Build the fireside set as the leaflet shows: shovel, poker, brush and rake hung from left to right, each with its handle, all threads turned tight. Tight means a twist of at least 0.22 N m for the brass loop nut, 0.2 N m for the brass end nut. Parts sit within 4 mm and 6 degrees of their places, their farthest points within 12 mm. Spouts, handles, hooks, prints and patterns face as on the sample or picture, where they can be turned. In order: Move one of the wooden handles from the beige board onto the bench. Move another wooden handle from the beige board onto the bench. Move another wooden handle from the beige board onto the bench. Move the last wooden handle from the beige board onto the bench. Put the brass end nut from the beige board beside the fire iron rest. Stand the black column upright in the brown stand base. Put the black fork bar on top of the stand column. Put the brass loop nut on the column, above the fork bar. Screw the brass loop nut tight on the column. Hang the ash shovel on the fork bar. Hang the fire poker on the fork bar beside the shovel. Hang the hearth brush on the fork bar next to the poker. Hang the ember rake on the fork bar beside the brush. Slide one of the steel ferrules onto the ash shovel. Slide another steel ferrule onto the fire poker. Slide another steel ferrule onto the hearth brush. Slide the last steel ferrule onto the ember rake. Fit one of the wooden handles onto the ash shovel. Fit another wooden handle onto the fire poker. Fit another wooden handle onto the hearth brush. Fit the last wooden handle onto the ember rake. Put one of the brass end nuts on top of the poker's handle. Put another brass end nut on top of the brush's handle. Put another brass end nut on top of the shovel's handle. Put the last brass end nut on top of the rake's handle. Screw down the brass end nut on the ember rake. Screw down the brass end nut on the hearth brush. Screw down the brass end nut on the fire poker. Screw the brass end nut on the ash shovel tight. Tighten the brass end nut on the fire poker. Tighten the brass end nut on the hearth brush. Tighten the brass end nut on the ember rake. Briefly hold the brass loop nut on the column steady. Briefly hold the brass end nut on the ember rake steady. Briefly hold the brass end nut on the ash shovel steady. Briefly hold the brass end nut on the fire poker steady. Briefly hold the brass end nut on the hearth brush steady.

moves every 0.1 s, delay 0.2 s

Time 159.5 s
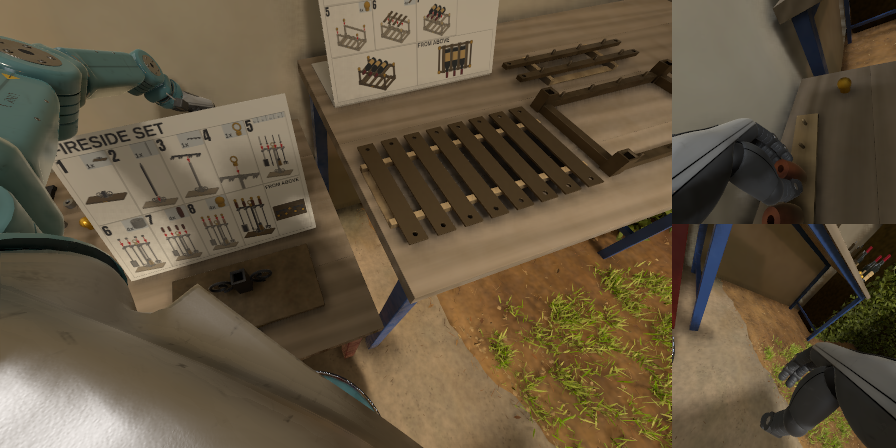C559 R585674173500600500554500584050t515514625i521580625m504579625e554562128 L414635404501598480464482408025t515473625i521434626m504433625e410552329 E533559

Lt501489497i500507498m500502499
Lt502482496i499511497m500503498
Lm500504498
Lt501484496i499511497m500505498
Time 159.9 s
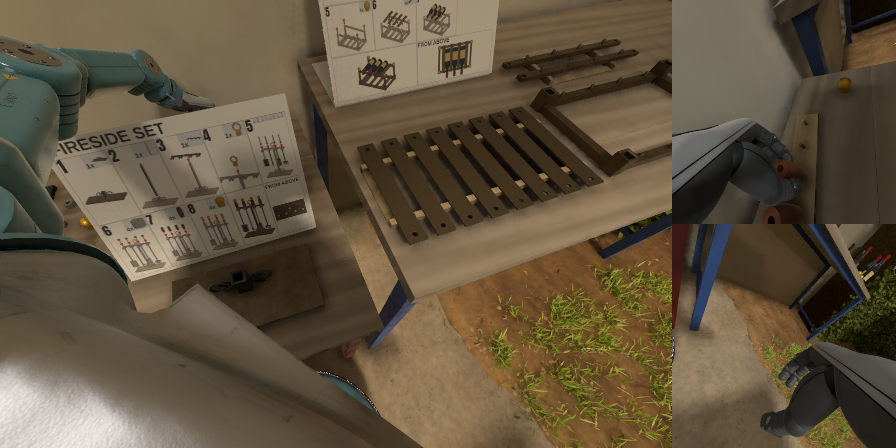C559 R585674173500600500554500584050t515514625i521580625m504579625e554562128 L414635404501598480464482408022t515472624i522435625m504434625e410552329 E533559

Lm500506498
Lt501484495i499512496
hold
hold
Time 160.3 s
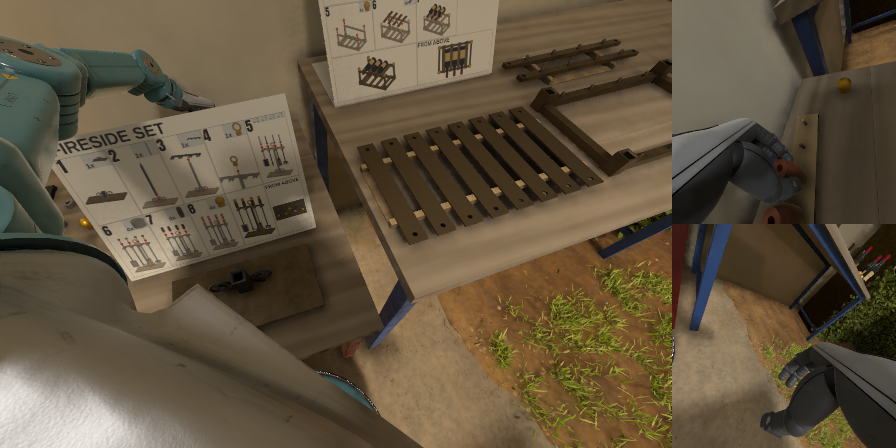C559 R585674173500600500554500584050t515514625i521580625m504579625e554562128 L414635404501598480464482408021t515471624i521435626m504434625e410552329 E533559

L499491500t502483495
L499482500
L500476500
L500474500
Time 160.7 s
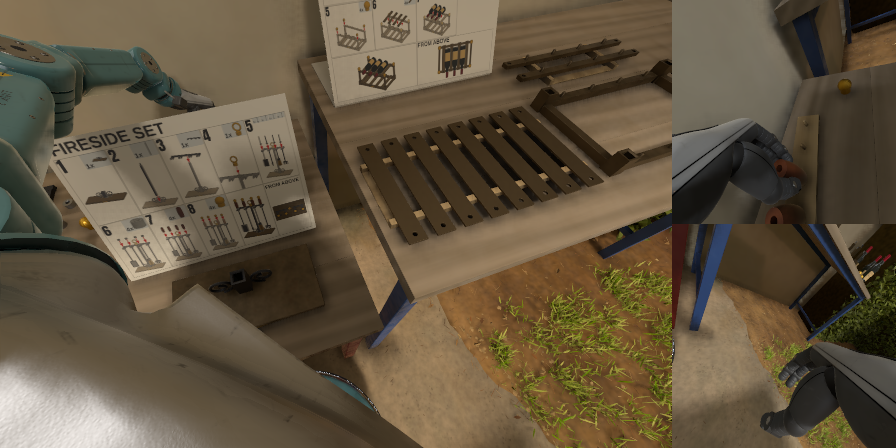C559 R585674173500600500554500584050t515514625i521580625m504579625e554562128 L414633404501598480464482408021t515471624i521435625m504434625e409551328 E533559

L500471500
L500469500
L500466500
L500465500
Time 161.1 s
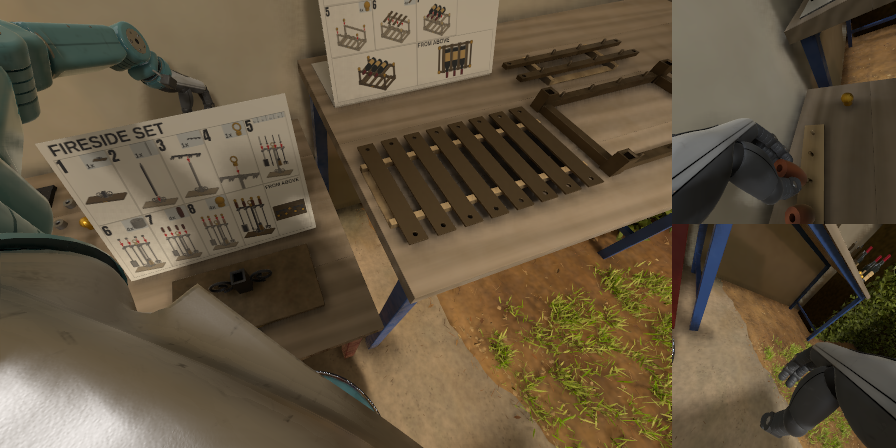C559 R585674173500600500554500584050t515514625i521580625m504579625e554562128 L414621404501598480464482408021t515471624i521435625m504434625e404545326 E533559

L500470500
L500479500
L501489500
hold
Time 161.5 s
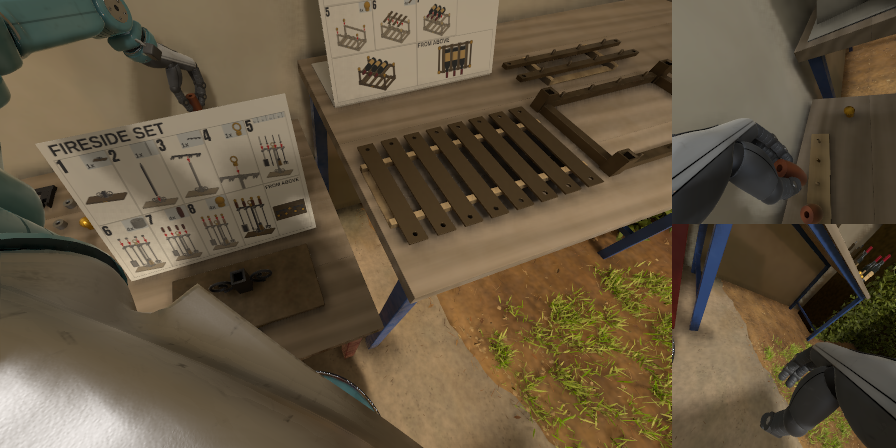C559 R585674173500600500554500584050t515514625i521580625m504579625e554562128 L414608404501598480464482408021t515471624i521435625m504434625e400540323 E533559

hold
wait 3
Le499506499
hold
Le498509498
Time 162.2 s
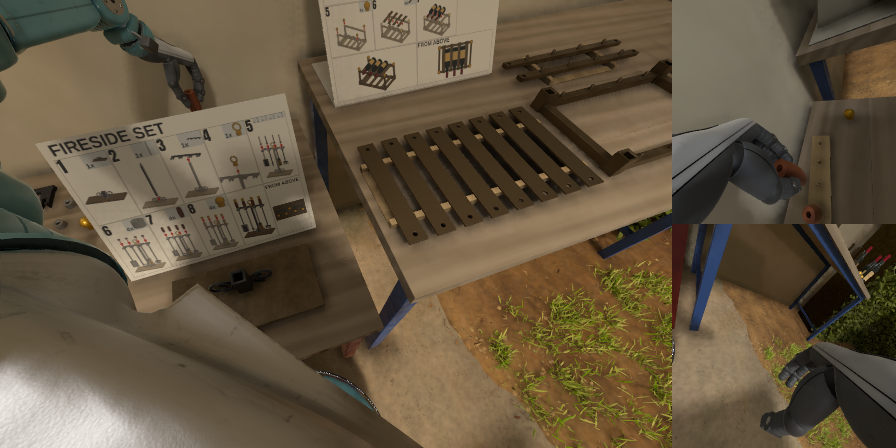C559 R585674173500600500554500584050t515514625i521580625m504579625e554562128 L414606404501598480464482408021t515471624i521435625m504434625e399539323 E533559

hold
Le499508498
hold
Le499509497
